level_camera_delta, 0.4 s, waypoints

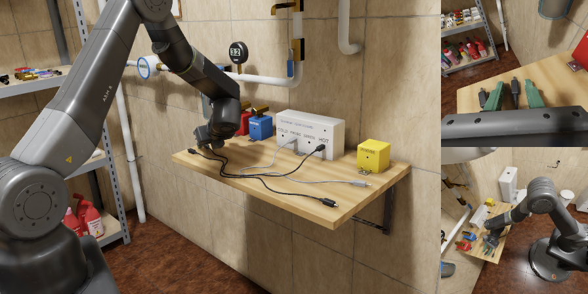R -81 427 1129, -33 59 74, 91 0 40, 36. Base. Camera 445, -3 37 93, 100 8 0

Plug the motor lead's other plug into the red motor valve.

R500499500501500500464 B500500500
